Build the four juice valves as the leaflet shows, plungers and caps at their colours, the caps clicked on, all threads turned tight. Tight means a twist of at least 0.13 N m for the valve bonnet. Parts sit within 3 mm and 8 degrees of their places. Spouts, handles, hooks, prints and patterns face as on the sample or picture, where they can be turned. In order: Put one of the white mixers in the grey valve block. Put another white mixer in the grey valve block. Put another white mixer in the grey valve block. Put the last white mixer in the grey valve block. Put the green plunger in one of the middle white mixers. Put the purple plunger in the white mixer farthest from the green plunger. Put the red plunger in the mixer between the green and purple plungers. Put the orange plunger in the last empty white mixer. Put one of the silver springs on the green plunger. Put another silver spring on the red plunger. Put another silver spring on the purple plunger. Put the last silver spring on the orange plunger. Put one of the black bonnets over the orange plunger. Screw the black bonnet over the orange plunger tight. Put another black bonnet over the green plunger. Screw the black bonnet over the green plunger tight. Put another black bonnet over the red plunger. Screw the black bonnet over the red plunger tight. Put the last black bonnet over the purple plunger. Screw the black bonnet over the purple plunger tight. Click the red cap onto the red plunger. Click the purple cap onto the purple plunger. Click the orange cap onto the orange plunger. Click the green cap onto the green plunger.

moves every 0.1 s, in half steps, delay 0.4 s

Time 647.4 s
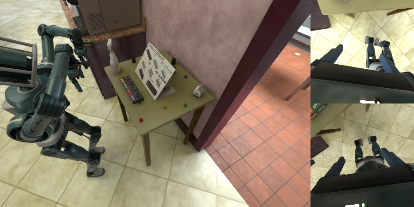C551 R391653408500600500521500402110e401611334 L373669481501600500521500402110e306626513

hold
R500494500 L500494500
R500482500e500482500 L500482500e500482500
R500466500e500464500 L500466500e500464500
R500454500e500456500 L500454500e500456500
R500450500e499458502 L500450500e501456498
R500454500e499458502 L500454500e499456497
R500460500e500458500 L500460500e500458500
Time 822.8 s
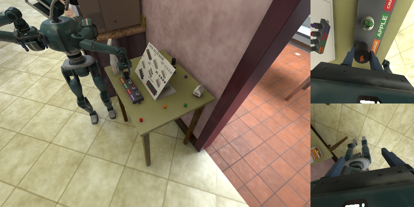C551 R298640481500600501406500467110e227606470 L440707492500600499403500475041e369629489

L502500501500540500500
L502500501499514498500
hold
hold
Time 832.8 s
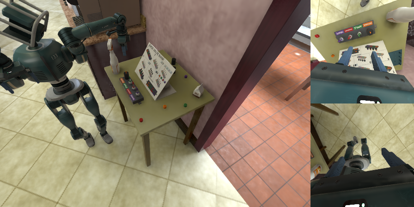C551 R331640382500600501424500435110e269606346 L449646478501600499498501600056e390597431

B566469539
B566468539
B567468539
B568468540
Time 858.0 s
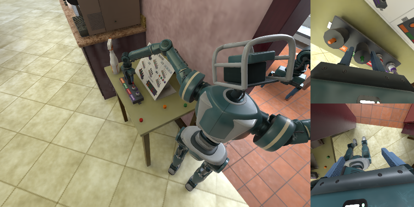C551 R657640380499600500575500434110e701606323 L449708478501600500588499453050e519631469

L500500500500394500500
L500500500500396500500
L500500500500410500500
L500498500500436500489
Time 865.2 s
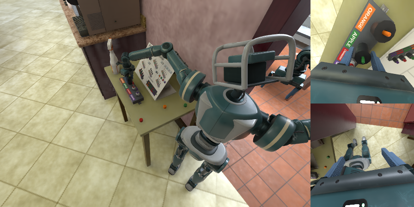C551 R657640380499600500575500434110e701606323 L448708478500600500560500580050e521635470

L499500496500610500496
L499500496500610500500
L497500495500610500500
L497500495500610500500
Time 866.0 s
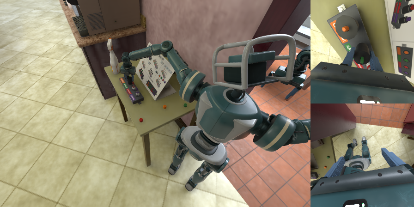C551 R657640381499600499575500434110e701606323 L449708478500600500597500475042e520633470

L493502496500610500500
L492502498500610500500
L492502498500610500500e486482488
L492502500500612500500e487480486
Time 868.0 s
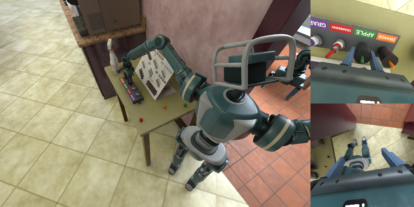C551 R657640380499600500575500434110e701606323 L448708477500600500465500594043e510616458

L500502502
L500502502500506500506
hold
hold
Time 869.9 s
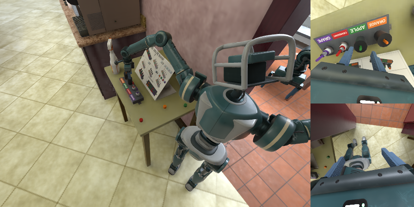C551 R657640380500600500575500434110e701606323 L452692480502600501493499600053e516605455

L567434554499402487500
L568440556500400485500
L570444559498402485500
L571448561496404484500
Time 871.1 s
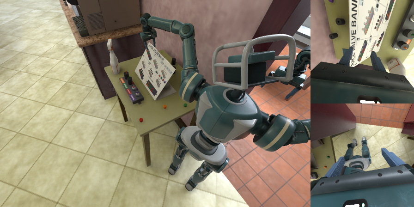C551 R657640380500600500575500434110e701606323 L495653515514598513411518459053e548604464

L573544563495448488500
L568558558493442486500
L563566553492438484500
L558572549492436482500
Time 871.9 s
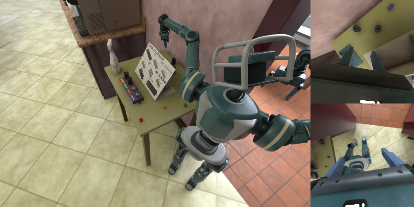C551 R657640380499600500575500434110e701606323 L528665543520596518476522406053e559618471

L543582535490442483500
L537582532490450483500
L531578526491458485500
L518562517496472491500
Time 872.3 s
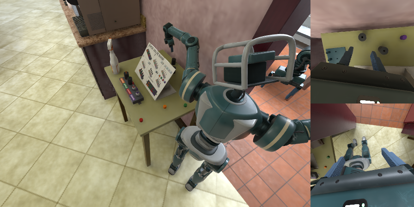C551 R657640380499600500575500434110e701606323 L542685554524595522532514406053e562632475

L510542509499486496500
L503522503
hold
hold
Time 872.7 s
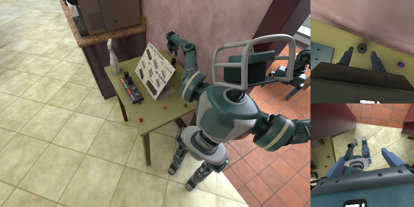C551 R657640381499600500575500434110e701606323 L549701560526594524561503421053e560642477

hold
hold
hold
hold
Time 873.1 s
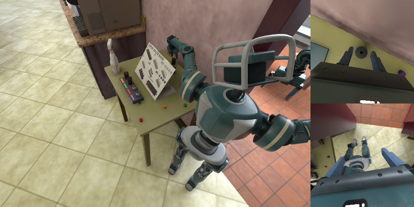C551 R657640380499600500575500434110e701606323 L550707561526593525566501425053e559646477

L500514500
L500530500
L500540500
L500542500
L500538500
L500530500
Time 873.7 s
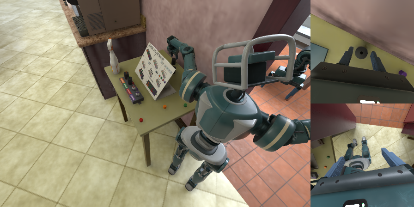C551 R657640380499600500575500434110e701606323 L550710561526593525566501425053e559647477

L500518500
L500506500500498500500
L500500500
L500498500500500500486
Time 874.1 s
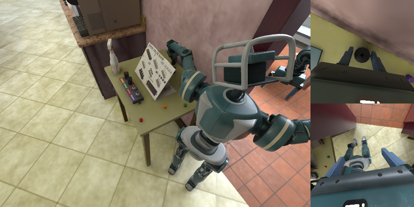C551 R657640380499600500575500434110e701606323 L551718561526593525566501425053e557653477

hold
hold
hold
hold
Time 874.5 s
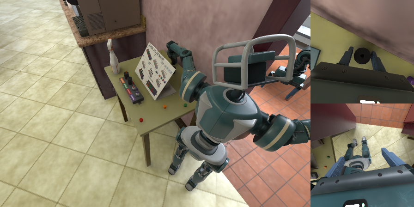C551 R657640380499600500575500434110e701606323 L551719561526593525566501425051e557653477

L500500500500500500495
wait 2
L498484500
L497466495500498500500
L488446483498496500500
L478430472496492501500
L470418462496488501500
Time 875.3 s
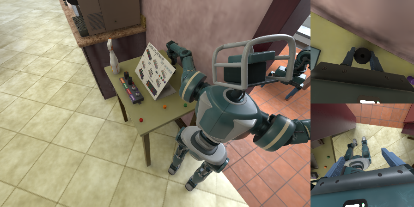C551 R657640380499600500575500434110e701606323 L550719561526593525566501425042e557653477

L467414457496488501500
L466412456496488501500
L464412456494488500500
L464412456494488500500
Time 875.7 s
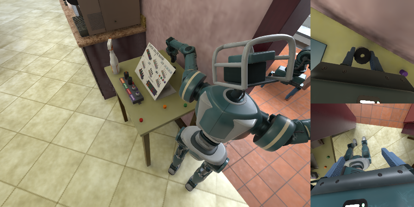C551 R657640381500600499575500434110e701606323 L547708558525594525569500428042e562644476

L464414456496486501500
L464414454496486501500
L462414453496488501500
L460418453496490501500
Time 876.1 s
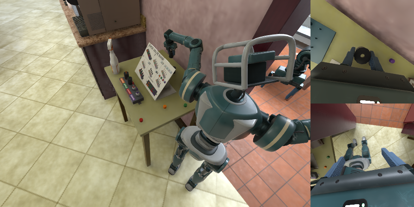C551 R657640380499600499575500434110e701606323 L540689548522594524576499435042e569629473

L459420451496490501500
L456424446496490501500
L452428443498492500500
L450434438498494500500
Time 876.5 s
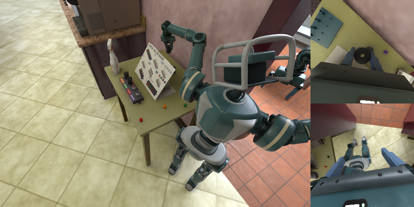C551 R657640380499600499575500434110e701606323 L531669538519595523582497443042e570617469

L446442435e479458478
L441456430500502500500e475460477
L436472426500504500500e472468481
L433492423500500500500
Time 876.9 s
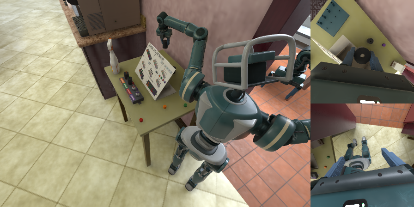C551 R657640380499600499575500434110e701606323 L521652526518596523586496449042e568608464

L433510423498492501500
L432526427493478502500
L431536429491462504500
L430546433488444505500
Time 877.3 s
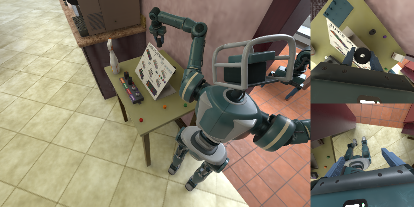C551 R657640380499600500575500434110e701606323 L508642510518596523586496449042e562599460

L432552436488432505500
L433558438490422508500
L434562440492414508500
L434564442497410512500e488550530
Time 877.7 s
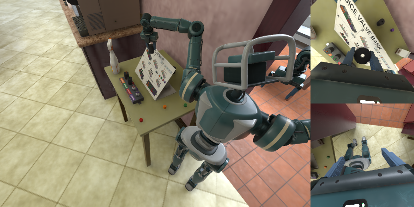C551 R657640380499600500575500434110e701606323 L493647494513597522593495464042e558599460

L435568445501408513500e487550528
L439568448505408514500
L442568451509412515500
L446566453513418514500
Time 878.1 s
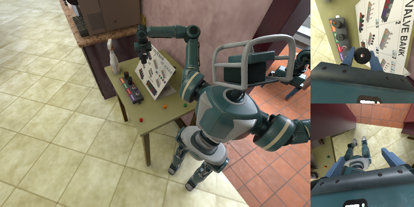C551 R657640380499600500575500434110e701606323 L476662479494598517595500531042e554611468

L453564457515428514500
L468552471512450511500
L483538484507472506500
L494520492503488503500
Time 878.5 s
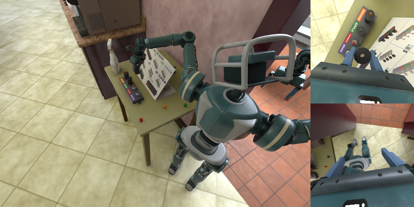C551 R657640381499600500575500434110e701606323 L463677468475596511554505584042e550622473

hold
hold
L500498502
hold
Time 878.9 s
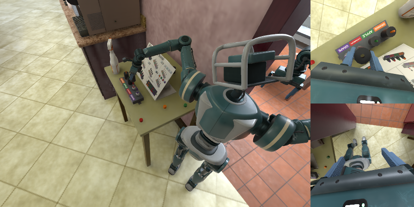C551 R657640380499600500575500434110e701606323 L457687462466594508524500597042e548627475

hold
hold
L500514500
L500530500
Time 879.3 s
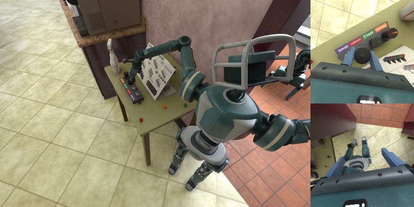C551 R657640380499600500575500434110e701606323 L456688462465593508523500597042e548627475

L500542500
L500546500
L500544500
L500540500
L500530498
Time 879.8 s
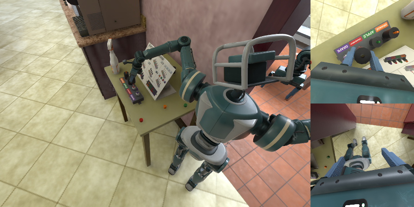C551 R657640380499600500575500434110e701606323 L456691462466593508523500597042e547628475

L500520500
L502510500
hold
L500500500
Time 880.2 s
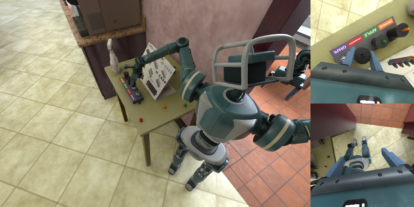C551 R657640380499600500575500434110e701606323 L456702462465593508523500597042e545630475

hold
L500500500
hold
L500504500
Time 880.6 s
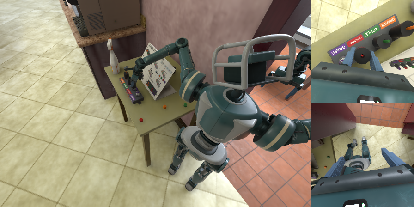C551 R657640380499600500575500434110e701606323 L456704462466593509523500597042e545631475

L500512500
L500518500
L500518500
L500512500
hold
L500512500499500498500
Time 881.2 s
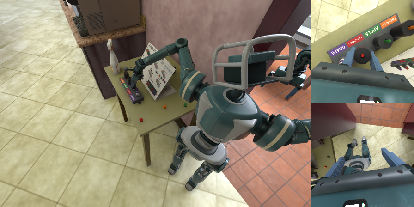C551 R657640380499600500575500434110e701606323 L456706462466594509523500597042e544631475

hold
hold
L500512500501500496510
L500512500501500496508
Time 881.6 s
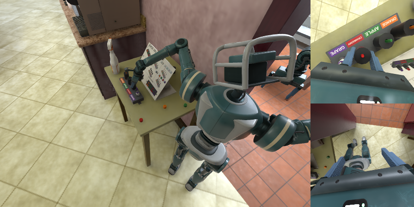C551 R657640380499600500575500434110e701606323 L456706463464593508523500597042e545631476

hold
hold
hold
hold
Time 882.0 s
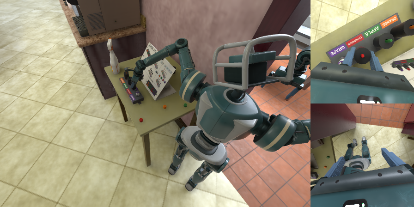C551 R657640380499600500575500434110e701606323 L457707462465593509523500597046e544631476

hold
L502498500497500487500
L504498501494500474500
L504498499494500468500
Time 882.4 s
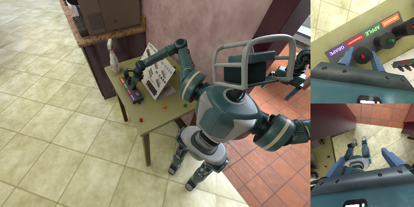C551 R657640380499600500575500434110e701606323 L456708463466594509523500597050e544632475

L504498499494500468500
L506496500494500468500
L506496500495500472500
L502498499496500483500
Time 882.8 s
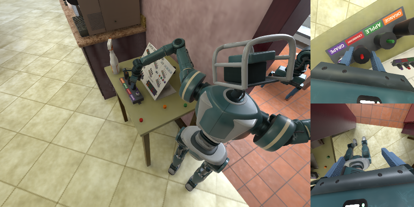C551 R657640380499600500575500434110e701606323 L457708463478597506523500597050e540631475

hold
hold
hold
L500500500500528500489
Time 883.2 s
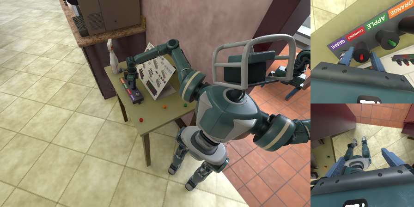C551 R657640380499600500575500434110e701606323 L458707462500600501523499597050e530631473

L500500500500558500500
L500500500502582500500
L501500504502600500500
L501502504502608500500
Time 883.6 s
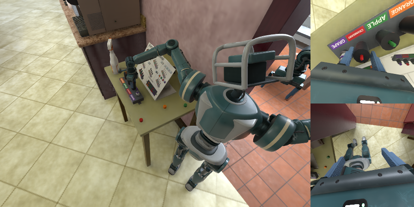C551 R657640380499600500575500434110e701606323 L458707462501600500531499595050e529631473

L503502505502608500496
L503502505502608500500
L503502505502608499500
L503502505500610498500
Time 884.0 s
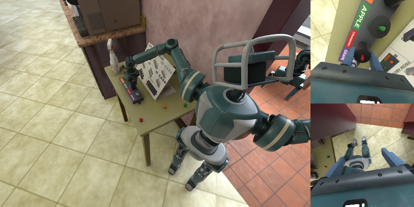C551 R657640380499600500575500434110e701606323 L458707461501600500580499560041e528630472

L505502505500610498500
L505502505500608498500
L505502505500608498500
L505502505500610498500
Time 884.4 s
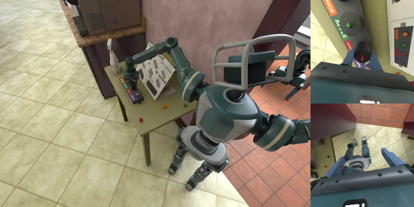C551 R657640380500600500575500434110e701606323 L458707461501600500598499483041e527627471

L507502506500610498500
L507502504500608498500
L507502504500608498500
L507502504500608498500e489474485
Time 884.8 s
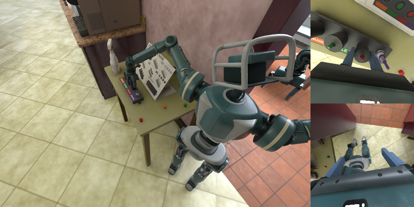C551 R657640380500600500575500434110e701606323 L457707461500600500554500416041e526624470

L507502504499610498500
L507502504499610498500
L507504504499608498500
L507504504499608498500
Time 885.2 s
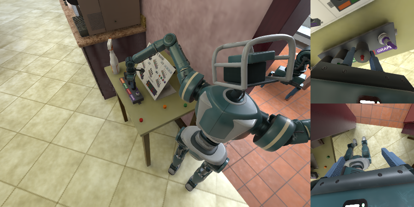C551 R657640380500600500575500434110e701606323 L457707462500600501475501403041e525620468

L507504504499610498500
L507504504499610498500
L507504504500608498500
L507504504500608500500
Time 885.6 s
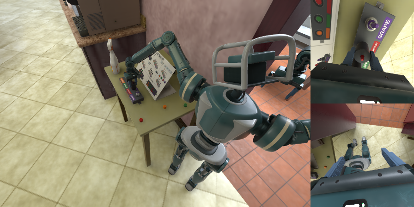C551 R657640380500600500575500434110e701606323 L457707462500600501412501453041e522614464

L507504504500610500500
L507504504500610498500e491488487
L507504506500606498500
L507504506500590498500
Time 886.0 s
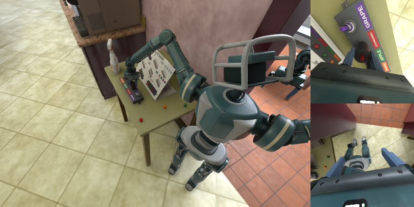C551 R657640380500600500575500434110e701606323 L457707461500600501410500543041e518608459

L507504506500570498500
L507504506500538498500
L507504506500512498500
hold
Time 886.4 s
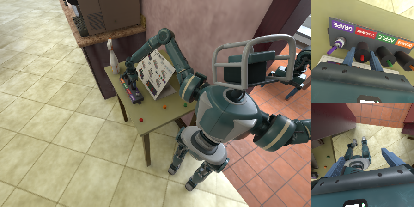C551 R657640380500600500575500434110e701606323 L457707461500600500465500594041e515605455

hold
L507504506500472498510
L507504506500442498508
L502502500498416500500
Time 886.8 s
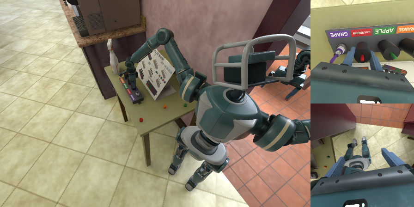C551 R657640380500600500575500434110e701606323 L457707461500600500482500598041e514604453

L499500498500400500500
L498500500500394500500
L500500500500392500500
L498500500500392502500
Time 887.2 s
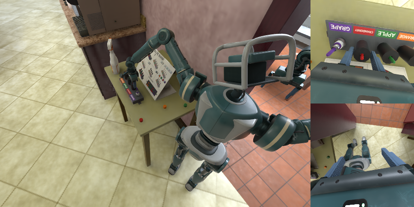C551 R657640381499600500575500434110e701606323 L458707462501600500455500589049e516605455

L499500498498394500500
L500500498498394500500
L500500500500392500500
L500500500500392500500
